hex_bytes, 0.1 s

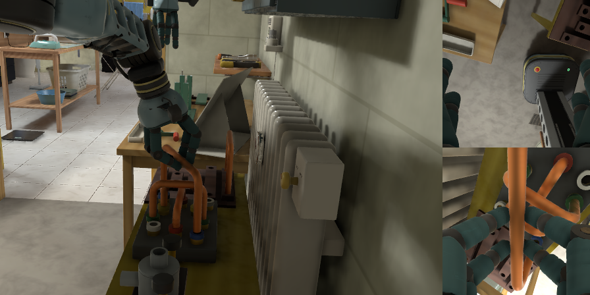R -63 259 759, 33 93 16, -83 37 -42, 9, tips 19 -12 130, 19 13 130, -19 13 130, -19 -12 130. L -153 81 1227, 0 100 0, 28 0 -96, 112, tips 19 66 131, 19 -66 131, -19 -66 131, -19 66 131. Base. Camera 1119, 2 30 96, 100 -6 0

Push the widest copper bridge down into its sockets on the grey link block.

7FD80280F800800800FFF800800800800800800800800800800800800800800800800800800000800800800800800800800800800800800800800800800
